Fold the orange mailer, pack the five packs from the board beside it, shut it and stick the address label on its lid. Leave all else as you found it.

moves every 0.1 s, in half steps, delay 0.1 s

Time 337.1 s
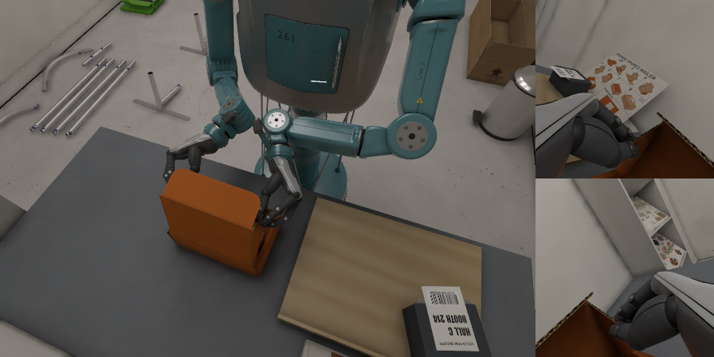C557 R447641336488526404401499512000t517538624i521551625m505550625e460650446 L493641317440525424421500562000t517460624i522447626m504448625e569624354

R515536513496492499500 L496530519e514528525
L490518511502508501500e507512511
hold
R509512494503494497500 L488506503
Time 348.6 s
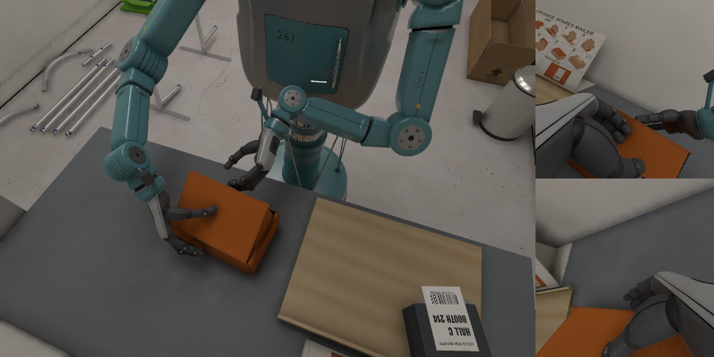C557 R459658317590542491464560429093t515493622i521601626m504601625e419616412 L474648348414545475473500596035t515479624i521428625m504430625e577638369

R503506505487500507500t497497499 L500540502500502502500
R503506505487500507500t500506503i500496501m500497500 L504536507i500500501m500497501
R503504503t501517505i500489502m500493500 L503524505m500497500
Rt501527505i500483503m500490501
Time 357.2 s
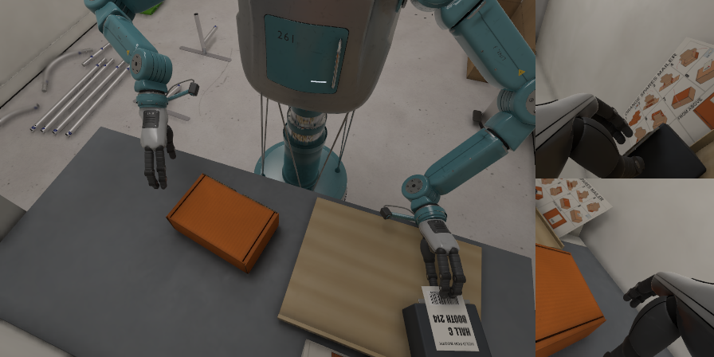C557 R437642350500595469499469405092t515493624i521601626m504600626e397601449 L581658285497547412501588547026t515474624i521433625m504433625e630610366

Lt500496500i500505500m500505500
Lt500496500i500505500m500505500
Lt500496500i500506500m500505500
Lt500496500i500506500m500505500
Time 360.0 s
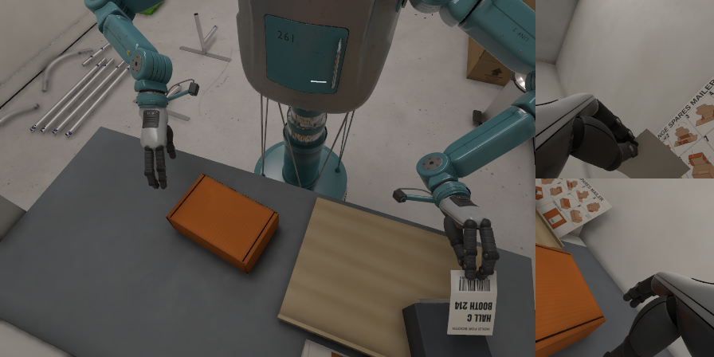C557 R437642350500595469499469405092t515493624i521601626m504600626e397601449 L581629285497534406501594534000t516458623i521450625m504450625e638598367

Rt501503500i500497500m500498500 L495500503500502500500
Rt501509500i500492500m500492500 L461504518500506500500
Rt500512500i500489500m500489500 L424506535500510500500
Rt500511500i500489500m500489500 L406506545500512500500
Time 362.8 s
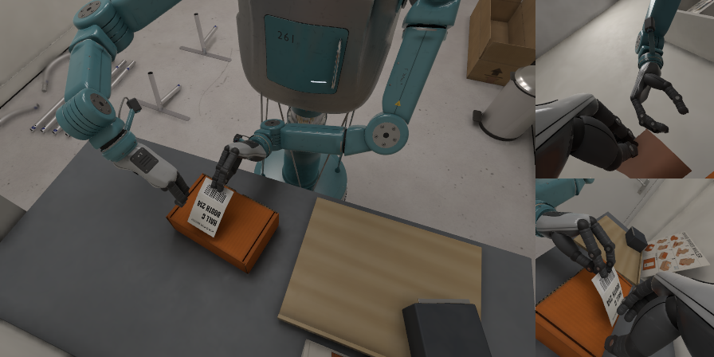C557 R444639332500600500583500445032t515523625i521570625m504570625e407593412 L468644339450528418515596524000t515459623i521450625m504450625e564635367

L507544511e494510518
L506538509
L504532507
L503520505
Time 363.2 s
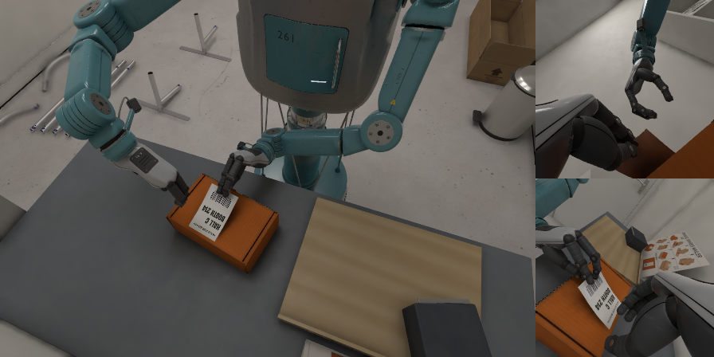C557 R444639332500600500583500445032t515523625i521570625m504570625e407593412 L469653340450527418514596523000t515459623i521450625m503450625e563637371

hold
hold
Li496530482
R503504497
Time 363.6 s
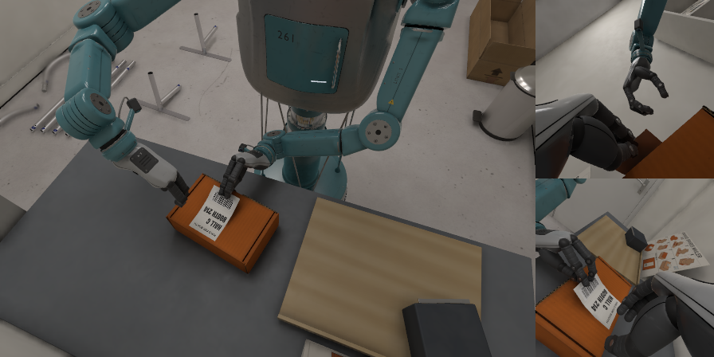C557 R444639332500600500583500445032t515523625i521570625m504570625e407593412 L470655341450527418515596523000t515459623i521450625m503450625e563637372

R524520482
R547540466
R559550457
R558550457
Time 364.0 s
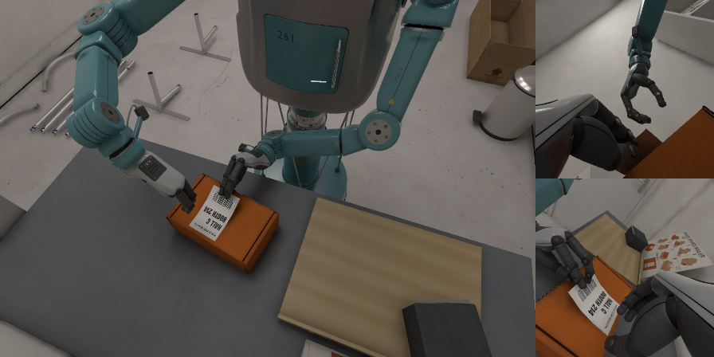C557 R449643329500600500583500445032t515523625i521570625m504570625e410595408 L470655341450528418515596523000t515459623i521450625m503450625e563637372

R544548469
R528548481e526516479
R512542491
R503532497
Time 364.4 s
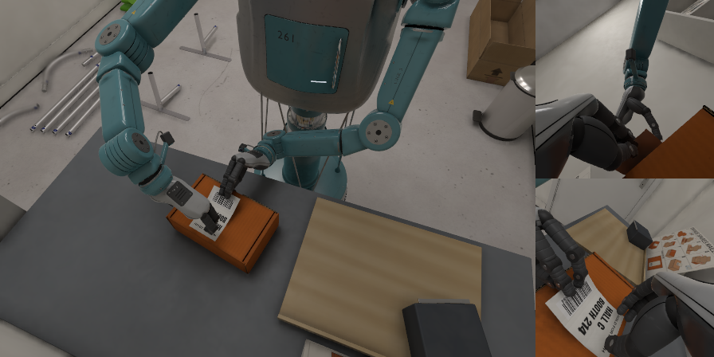C557 R458654322500600501583500445032t515523625i521570625m504570625e419600401 L470655341450528418515596523000t515459623i521450625m503450625e563638372

R500528500
R500524500
hold
R499516502
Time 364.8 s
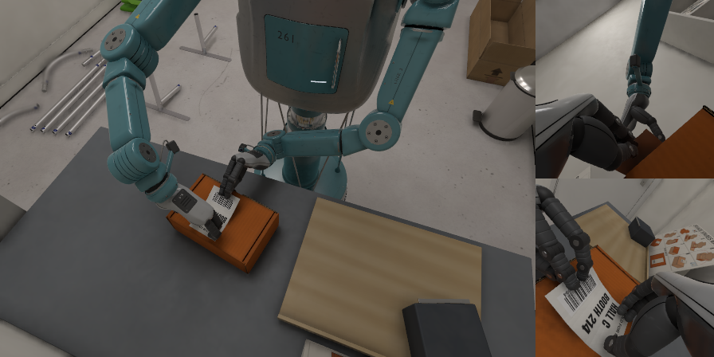C557 R459659321500600500583500445033t516522625i521570625m504570625e420602400 L470655341450528418515596523000t515459623i521450625m503450625e563638372

hold
Rt499502500
hold
Rm500501501
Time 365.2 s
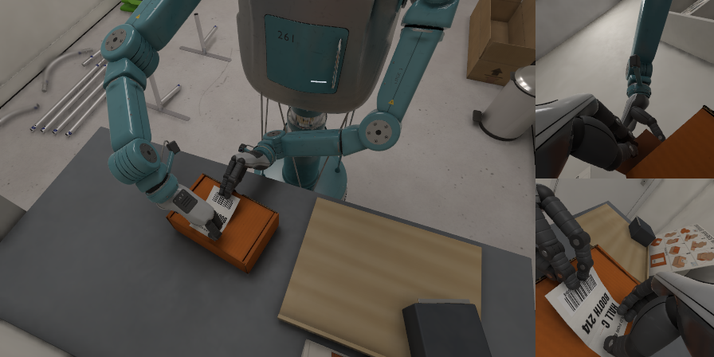C557 R459659321500600500583500445033t516522625i521570625m504570625e421602400 L470655341450528418515596523000t515459623i521450625m503450625e563638372

Rt498502499
Rt498503499
Lt503474487i497524487m502511493
Rt498503500 Lt501491497i499508497m501504498
Lt500501500i500499500m500499500
Rm499502501 Lt500501500i500499500
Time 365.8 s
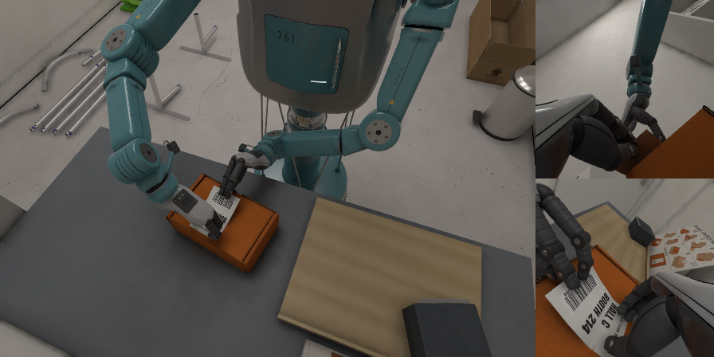C557 R459659321500600499583500445032t515523624i521570625m504570625e420602401 L470655341450527418515596523000t515460623i521450626m503449625e563638372

Rt498503500 Lt500501500i500498500m500498500
Lt500501500i500496501m500497500
Lt500504499i500489501m500492500
Lt500510500i500487499m500489500
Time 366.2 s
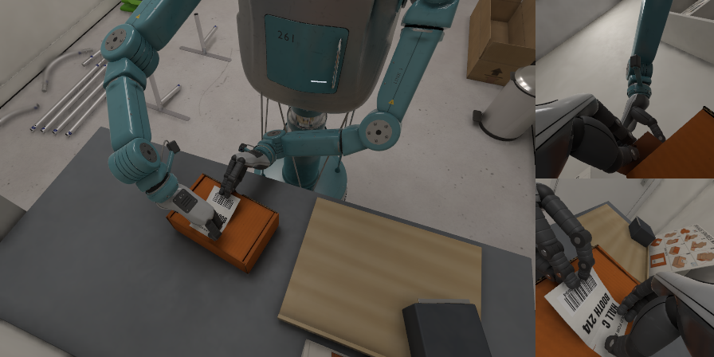C557 R459659321500600500583500445032t515523624i521570625m504570625e420602401 L470655341450527418515596523002t515464624i521447626m503445625e563638372

Lt500511500i500484500m501491500
Rm500502501 Lt500510500i500493499
Lt501507500
Li500502500
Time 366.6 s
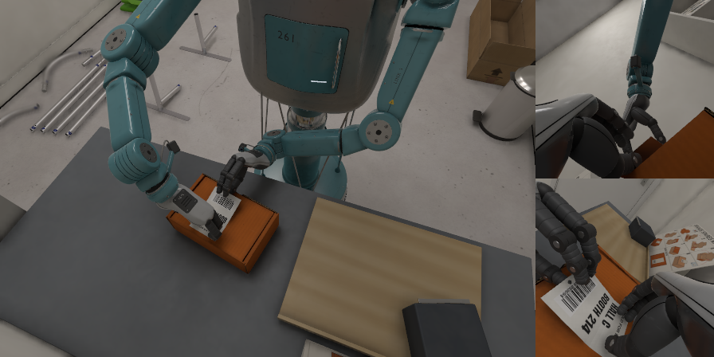C557 R459659321500600500583500445032t515523624i521570625m504570625e420602401 L469654341450527418514596523021t515472623i521436625m504436625e563638372

Lt501506501
Rm501502502
hold
Lt500506502
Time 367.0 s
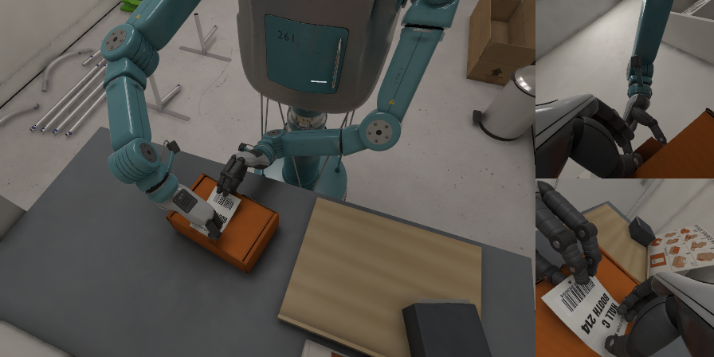C557 R459659321500600500583500445032t515523624i521570625m504570625e420602401 L470654341450527418514596523021t515472623i521436626m504436625e563638372

L501504504
L507502511
L510500516t501504501
L513498521
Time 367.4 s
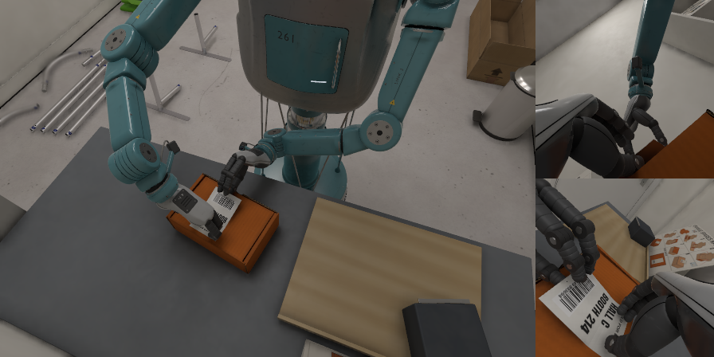C557 R459659321500600499583500445031t515524625i521570625m505570625e420602401 L470654342450527418514596523024t516475625i521437626m504436625e564638372

Rm499503501 L518494531t500501500
L522490540t500499499
Rt498499499 L525488543t499496499e520506505
Rt498497500 L524488541t499495498e517504504
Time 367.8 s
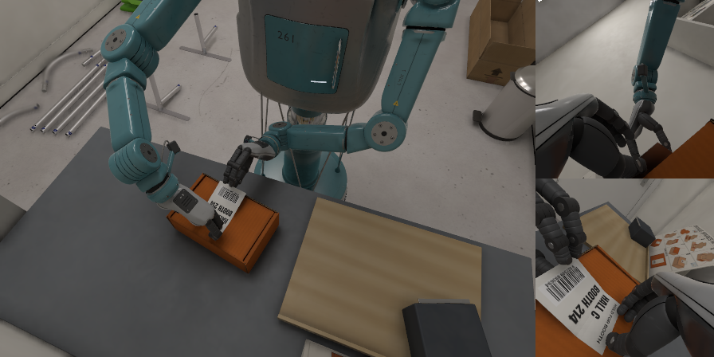C557 R459659321500600500583500445028t516527624i521570625m504570625e420602401 L474653348450527418515596523026t516478626i521437626m504436625e567639373

Rt499497500m499503502 L520490530t499496499
Rt499497501 L508496515t500497500
L500500502
Rt499496501m500504502 Lt500499500
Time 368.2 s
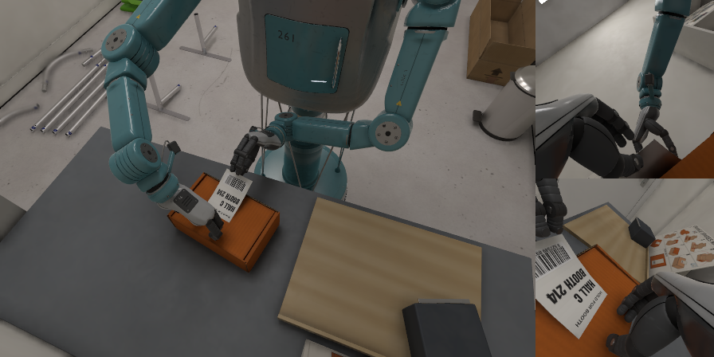C557 R459659321500600499584499445029t515526624i521570625m504570625e421602401 L477651354450528418515596523021t515473625i521437626m504436625e570640374

hold
Rt499495501
hold
Rt499494501m499505502 L498502499
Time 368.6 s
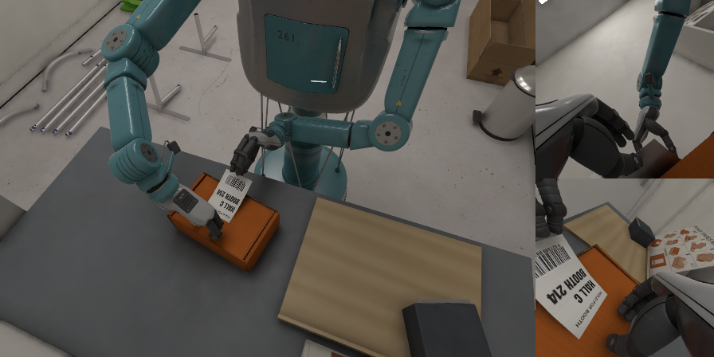C557 R459659321500600499583499445029t515526624i521570625m504570625e421602401 L477651354450527418515596523021t515472624i521437626m504436625e570640374

hold
Rt500493501 L498502499
hold
Rt500492501m500505502
R494512501t500490501i500503500m500508502
R494496501t500483500i500509500m500515501 L496502493
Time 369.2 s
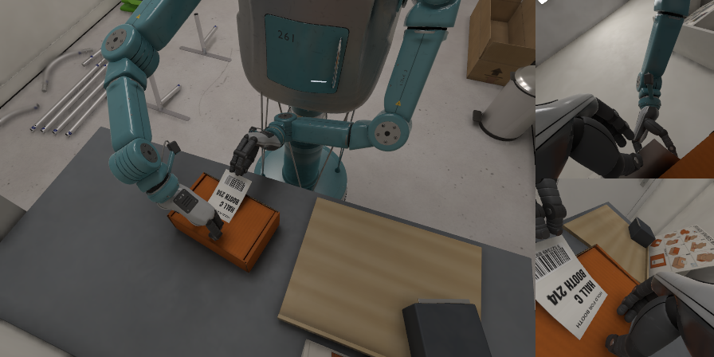C557 R459659321500600499583499445032t515523624i521571625m504570625e421602401 L477651353450527418515596523021t515472624i521437626m504436625e570640374

R495480503t500476499i500513500m500523500 L493502489
R489466507499500496500t500481499i500516500m500525499 L493502489
R477464514496500493500t500487500i500517500m500515499 L494502491
R463474519494500491500t500490500i500518500m500510499 L493502489
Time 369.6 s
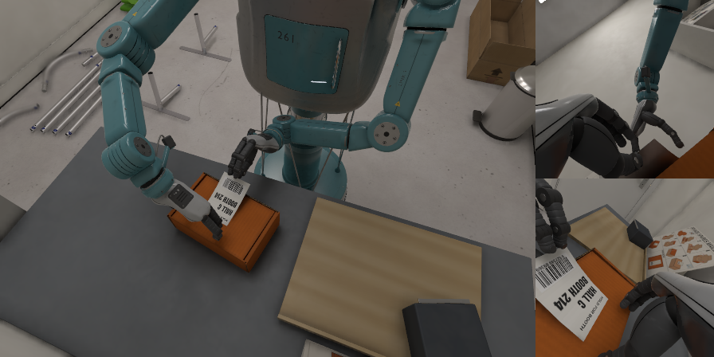C557 R457654322502600499583498445075t515501624i521586625m504595625e419601402 L476651351450527418514596523021t515472624i521437626m504436625e569640373

R457486525493500489500t500488499i500514500m500510500 L493504489
R455490527493500487500t500486495i500516495m500513497
R455488525491500488500t500485493i500515492m500514494
R455490525491500488500i500511494 L500500500
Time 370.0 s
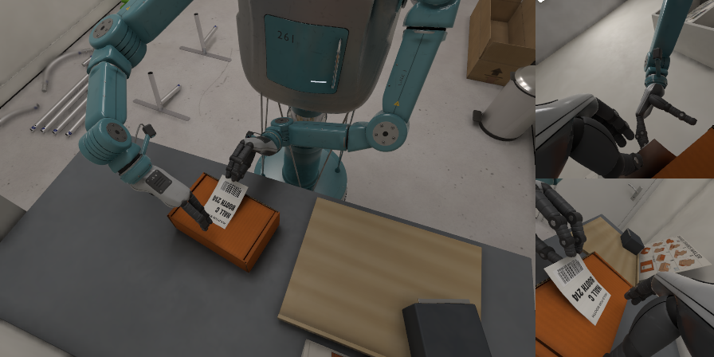C557 R449651327509599494583489445096t515484621i521606624m504609624e412601410 L475652350450528418515596523021t515472624i521437626m504436625e568639373

R457492525493500489500t500495497e476500537
R473494517496500493500
R491498504
Rt500500499
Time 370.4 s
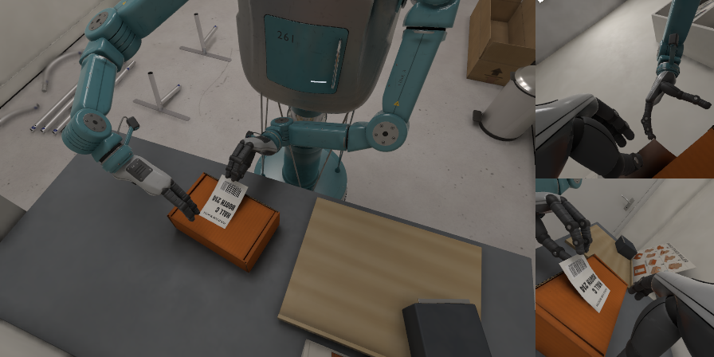C557 R441649331516598489582481446096t515478618i521615619m504616619e407602417 L474652350450528418515596523021t515472624i521437626m504436625e568639373

hold
R500500500
hold
hold
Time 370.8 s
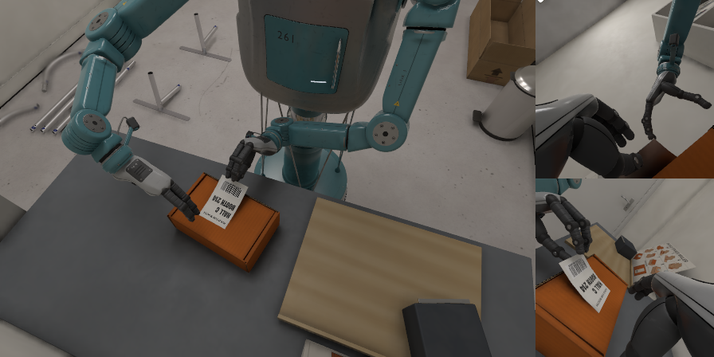C557 R442649331516598489582481446096t515478617i521616619m504616619e407602417 L475652350450528418515596523021t515472624i521437626m504436625e568639373

L500500502
hold
hold
hold
R505518503495500495500 L496502491
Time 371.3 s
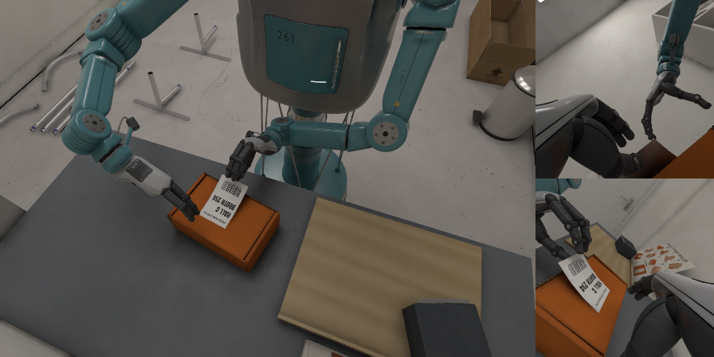C557 R442649331516598489582481446096t515478617i521616619m504616619e407602417 L475652350450528418515596523021t515472624i521437626m504436625e568639373

R511534503489500490500 L492504483
R511542503487500489500 L487504481
R511540502487498487500 L487504481
R513540503487498487500 L489504480
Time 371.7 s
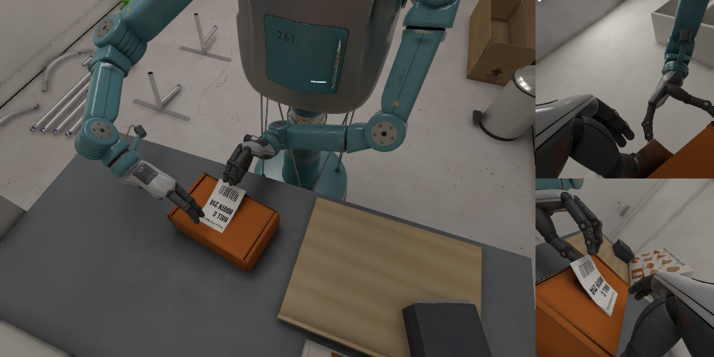C557 R444655331523596482580471448096t515478617i521616619m504616619e408607420 L473652347450528418515596523021t515472624i521437626m504436625e567639373

R511538503489500488500 L489502482
R507524502492500494500 L493502489
hold
L500500500
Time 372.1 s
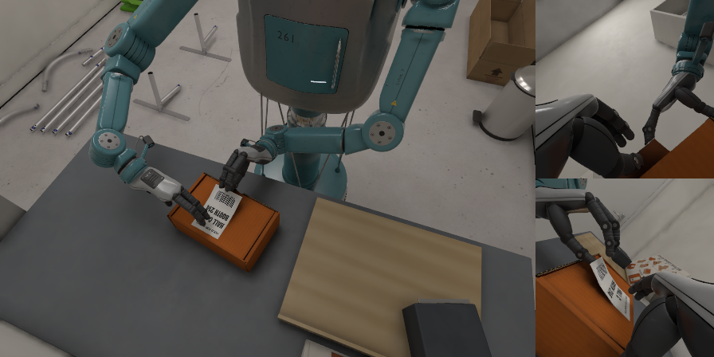C557 R446662332529593476578462451096t515478617i521616619m504616619e411614422 L471653344450528418515596523021t515472624i521437626m504436625e565638372

hold
hold
R502514500
R504528499
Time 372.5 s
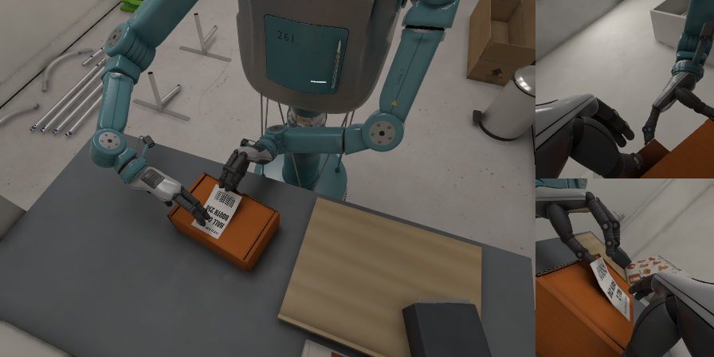C557 R446662332529593476578463451096t515478617i521616619m504616619e411614422 L471653344450528418515596523021t515472624i521437626m504436625e565638372

R504530499
R502522500
R500518500
R500516500
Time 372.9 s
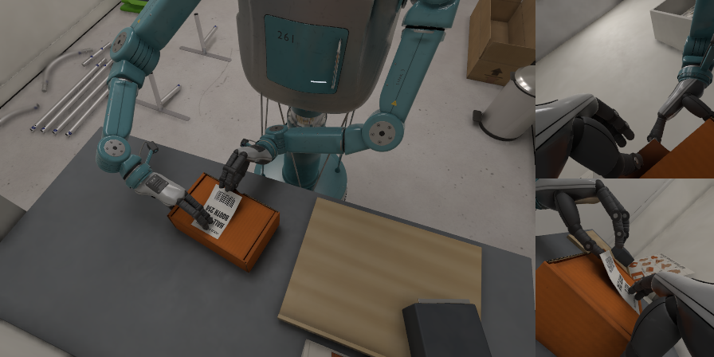C557 R447667331529593476578462451096t515478617i521616619m504616619e413616421 L471653344450528418515596523021t515472624i521437626m504436625e565638372

R500512500
Ri500499500m500499501
hold
hold
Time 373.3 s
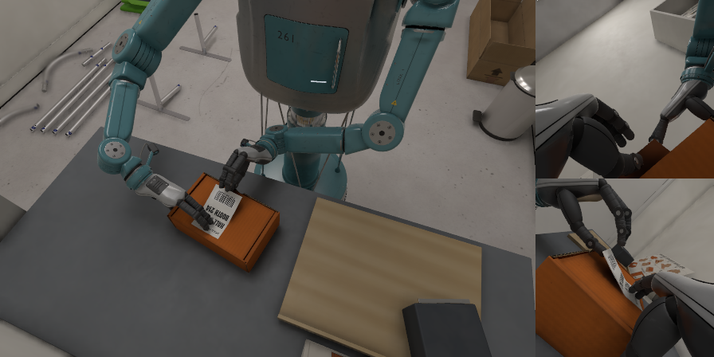C557 R447668331530592475578461451096t515478617i521617618m504618618e414617421 L471653344450528418515596523021t515472624i521437626m504436625e565638372

Ri500498501m500497502 L504498507
Ri500497501 L508496515e503498497
Rm500496502 L510496516t500499500
L510494514t500497500
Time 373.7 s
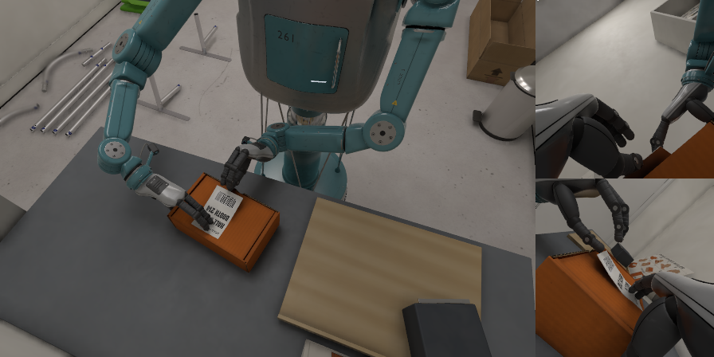C557 R447668331530592475578461451096t515478617i521616618m504618619e414617421 L472652346450527418515596523021t515472624i521437626m504436625e566638372

Rm500496502 L510496516
Ri499498501 L510494516
Ri499498502
Rm500495502
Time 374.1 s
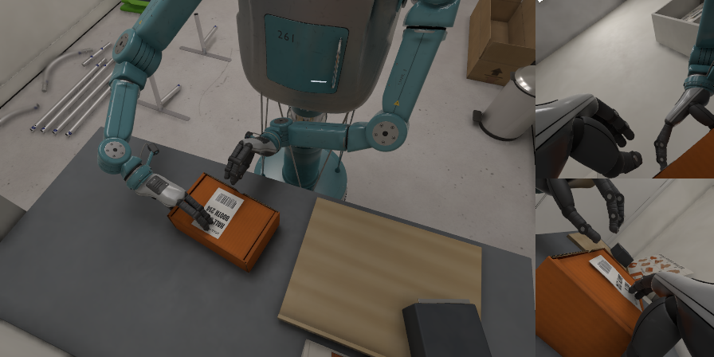C557 R447668331530592475578461451096t515478617i521616618m504618619e414617421 L474651349450528418515596523018t515469624i521437626m504436625e568639373

hold
Ri500497501
Rm500495502
hold
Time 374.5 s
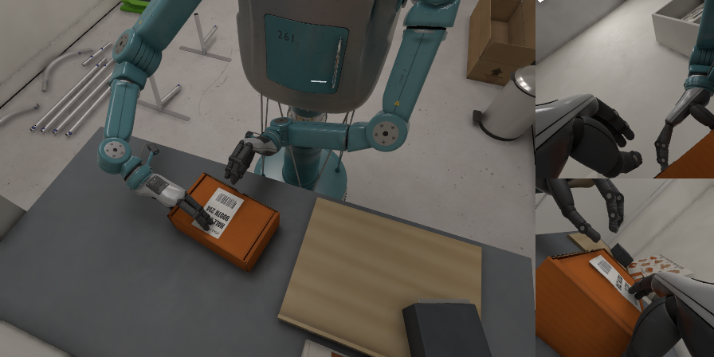C557 R447668331530592475578461451096t515478617i521616619m504617619e414617421 L474651349450528418515596523018t515469624i521437626m504436625e568639373

R500500502m500495502 L520490499
R501486504 L555468499
R502480516m500495501e478484518 L583462486e582486464
R507486535i500501500m500498500e472486536 L590470466e589474460
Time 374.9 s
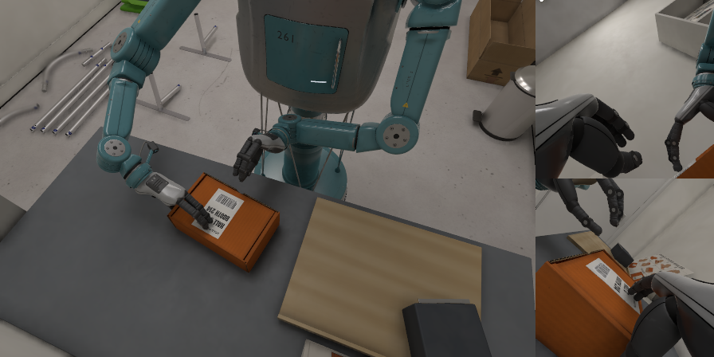C557 R447666332530592475578462451096t515478617i521614619m504613621e413616422 L482647349450528418515596524018t515469624i521437626m504436625e574639371

R507498546i500502499m500503499 L591482451e590468464
R507508546 L590486445e589464470
R506516532m500503499 L590486445e588460474
R503524514 L590484445e586454481
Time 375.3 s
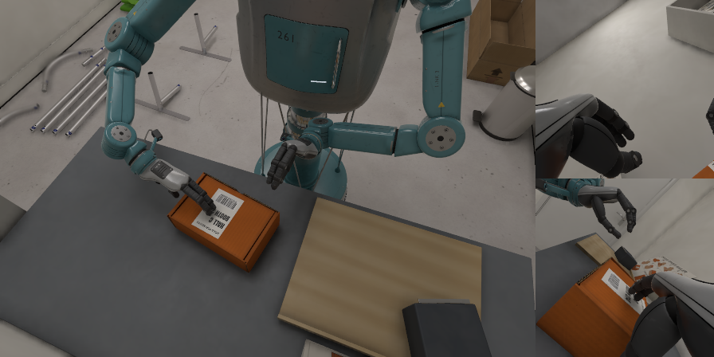C557 R448666341529593476578463450096t515478617i521615618m504615620e408615430 L501643339450528418515596524018t515469624i521437626m504436625e593632363

R501522504 L570488458e565462488
L534496479
R503502503 L507500494
R506486509 L500500498
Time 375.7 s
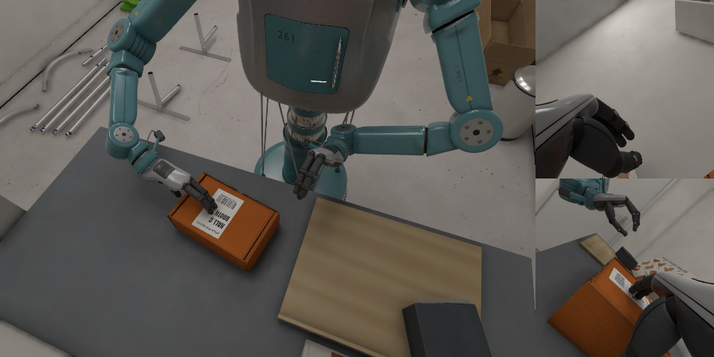C557 R448668342530592475578461451096t515478617i521617618m504618619e408616432 L513641332449528418515596524018t515469624i521437626m504436625e607625360

R516480523m501498501
R524488541
R523508542m501500500
R512526524m500501500
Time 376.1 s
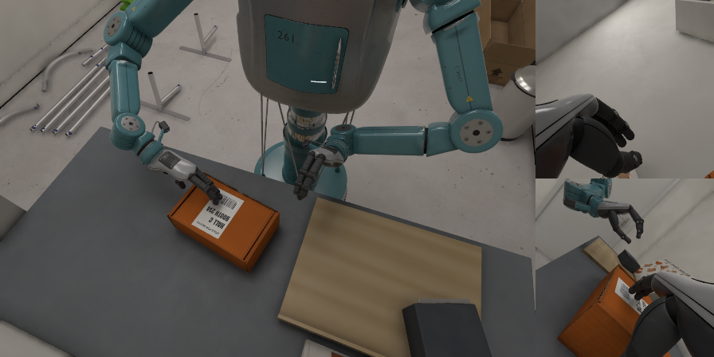C557 R452666348529593476578462450096t515478617i521616618m504616620e406614436 L513641332450528418515596523018t515469624i521437626m504436625e607625360

R504528507
hold
R502506501m500498501
R502494500m500497501
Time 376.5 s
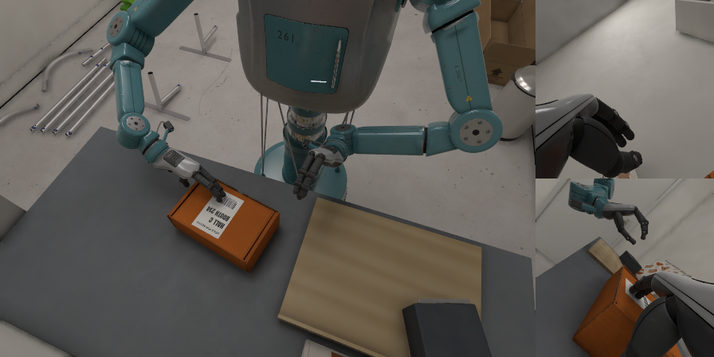C557 R453669350530592475578461451096t515478617i521617618m504618619e406616439 L513641332450528418515596523018t515469624i521437626m504436625e607625360

R502482500i501498501m500497501
R500476500
R500478500
R500490500m500501500
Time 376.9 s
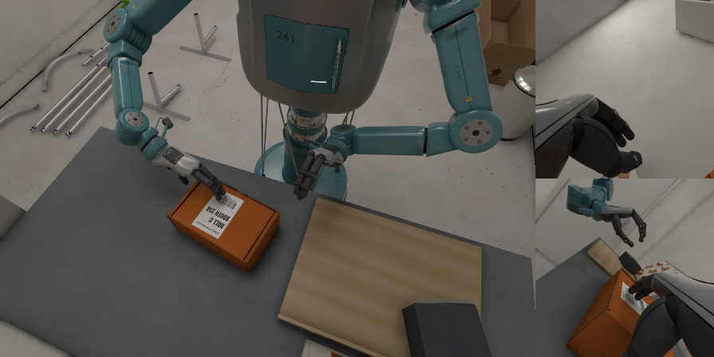C557 R453665350529592476578462450096t515478617i521615618m504616620e405614439 L513641332450528418515596523018t515469624i521437626m504436625e607625360

hold
Ri500501500
hold
R503500497500500502500t498495497i500506496m500506496
R508504492501502504500t499489493i500509492m500510492
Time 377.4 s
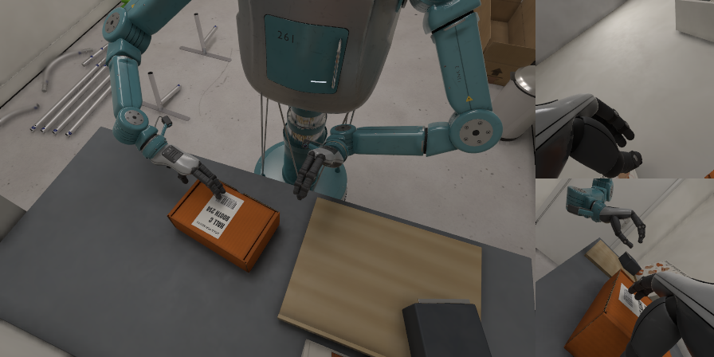C557 R453665350529593476578462451096t515478617i521616618m504617620e405614439 L513641332450528418515596523018t515469624i521437626m504436625e607625360

R514506490501502506500
R516506490504500507500t501495496i500505496
R516506490504500509500
R514506490502502510500t501500499e500490482
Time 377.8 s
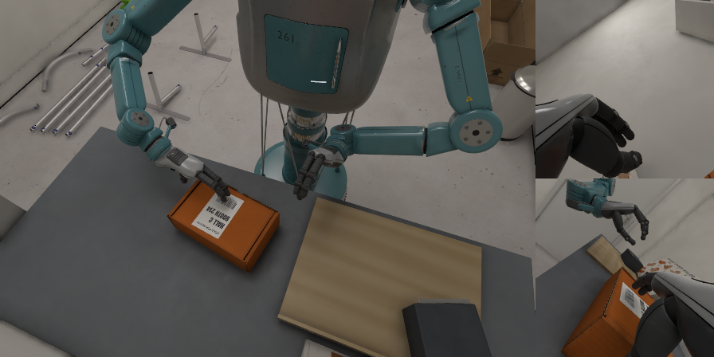C557 R456666348525594477580467449096t515468611i522625611m504626612e405613435 L513641332450528418515596523018t515469624i521437626m504436625e607625360

R511510493e501494487
R505516497500500502500
R502522500
R500524502
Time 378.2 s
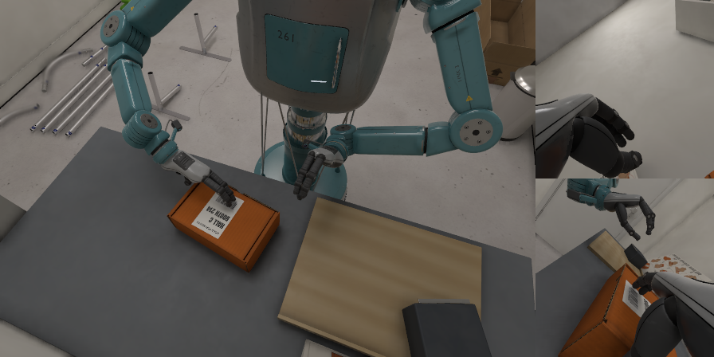C557 R457668347521595478580470449096t515468610i522626611m504627612e406613434 L513641332450528418515596523018t515469624i521437626m504436625e607625360

R500518500
hold
Rm500497502
hold
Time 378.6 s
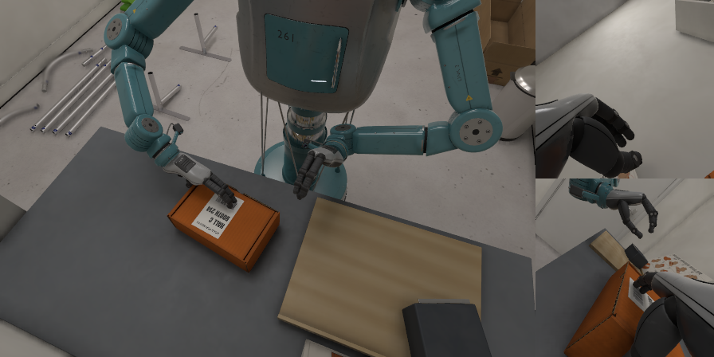C557 R458670347522595477580469449096t515468610i521627610m504629610e407615434 L513641332450528418515596523018t515469624i521437626m504436625e607625360

R500502500i499497501
R500488500m501496502
R493480489i499497501m501496502
R483480473i500499501m501498501
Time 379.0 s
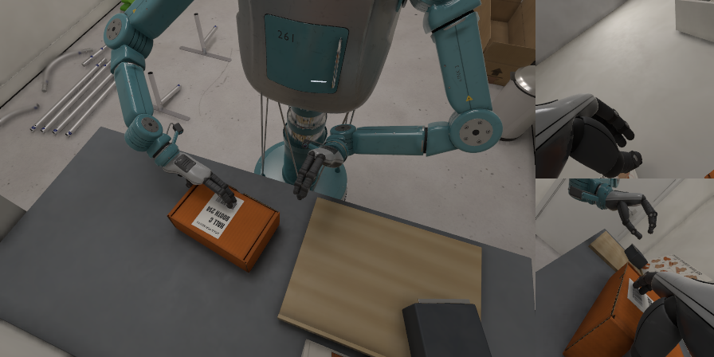C557 R458669347522595477580469449096t515468610i521625610m504626612e406614434 L513641332450528418515596523018t515469624i521437626m504436625e607625360

R477492464i500501500m500501500
R479504464
R486514475
R493520489
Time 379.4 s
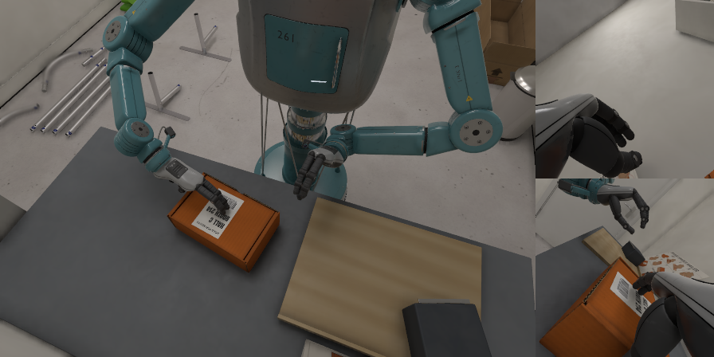C557 R454668340521595478581470449096t515468610i521625611m505625612e408614429 L513641332450528418515596523018t515469624i521437626m504436625e607625360

R498520499
hold
R500512502i501499501
Rm499498501
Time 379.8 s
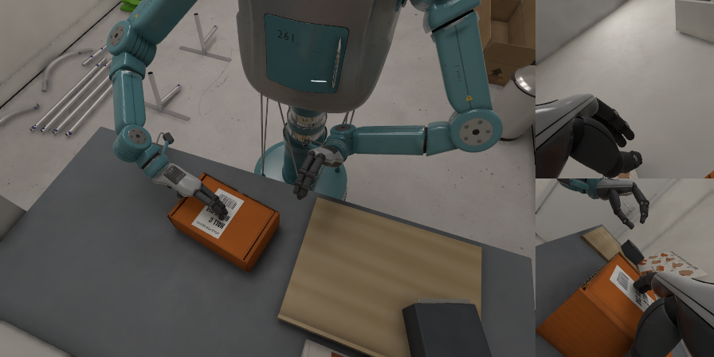C557 R453670339522595477580469449096t515468610i521627610m505628611e410615428 L513641332450528418515596523018t515469624i521437626m504436625e607625360

R500502500m499497502
R500486500
R493478489i500498501m499497502
R483482473
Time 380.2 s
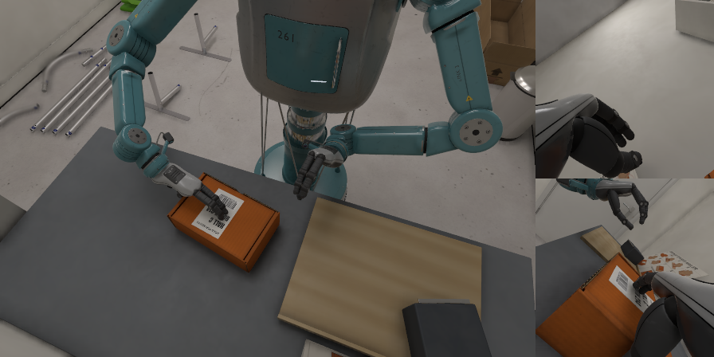C557 R453669339522595478580470449096t515468610i521626610m504626612e409615428 L513641332450528418515596523018t515469624i521437626m504436625e607625360

R477494464m500501500
R479504464
R485512473
R493522487e509502486
